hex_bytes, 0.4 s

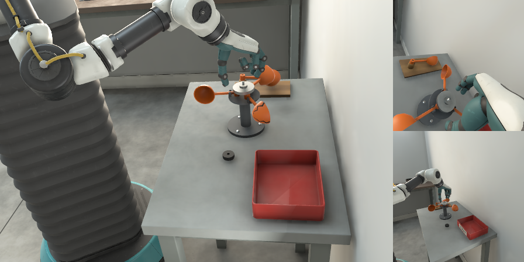R 47 470 849, 0 100 0, 91 0 41, 66, tips 15 6 124, 23 87 125, 6 87 125, -10 41 65, -21 39 59. Base. Camera 635, -8 59 80, 99 13 0

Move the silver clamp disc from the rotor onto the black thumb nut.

8698799767FF80F88A4ED800800800800800800800800800800800800800800800800800800
